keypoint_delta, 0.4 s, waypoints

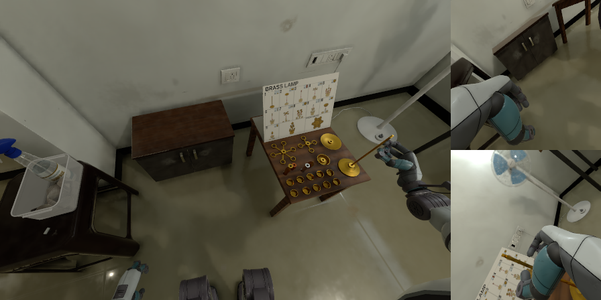R 632 585 386, -66 -1 75, 74 14 66, 21, tips 24 29 133, 25 87 135, 8 54 93. L -339 879 -87, 0 100 -1, 12 -1 -99, 45, tips 21 -25 153, 30 -91 154, 6 -91 154. Base. Head -7 58. Camera 1215, 0 85 53, 100 0 0

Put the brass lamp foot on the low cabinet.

R495500504504501504497500498t500503500i500496500m500500499 L500500500500500496499500505t500500500 B500500500 E501500
